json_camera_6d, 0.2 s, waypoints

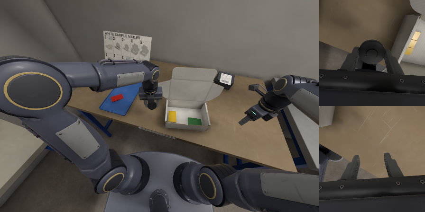R 423 70 517, 0 58 82, 91 -33 24, 50. L -42 -7 600, 0 58 82, 100 -3 3, 51. Base. Head 6 54. Camera 613, 0 -58 -81
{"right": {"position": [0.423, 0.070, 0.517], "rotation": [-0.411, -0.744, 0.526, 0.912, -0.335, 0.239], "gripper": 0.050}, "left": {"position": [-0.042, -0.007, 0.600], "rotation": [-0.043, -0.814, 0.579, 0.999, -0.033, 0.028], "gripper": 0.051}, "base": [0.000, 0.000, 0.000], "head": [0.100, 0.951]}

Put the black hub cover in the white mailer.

{"right": {"position": [0.423, 0.070, 0.517], "rotation": [-0.411, -0.744, 0.526, 0.912, -0.335, 0.239], "gripper": 0.050}, "left": {"position": [0.023, -0.005, 0.599], "rotation": [0.001, -0.815, 0.580, 1.000, 0.003, 0.003], "gripper": 0.041}, "base": [0.000, 0.000, 0.000], "head": [0.100, 0.951]}
